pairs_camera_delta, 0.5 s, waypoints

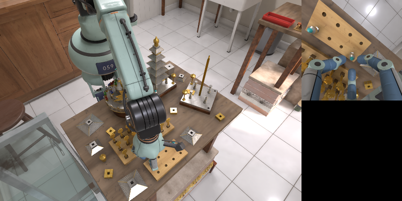R -2 189 613, 3 65 76, -68 57 -46, 27, tips 0 -22 146, 19 11 146, -19 11 147. Base. Camera 655, -3 -65 -76

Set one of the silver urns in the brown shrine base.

position x=+2 y=+20 z=+25 rotation rx=-0.3 ry=+0.1 rz=+0.0 grip=+1 thumb thumb_x=+0 thumb_y=+0 thumb_z=+0 index index_x=+0 index_y=+0 index_z=+0 middle middle_x=-1 middle_y=+0 middle_z=+0
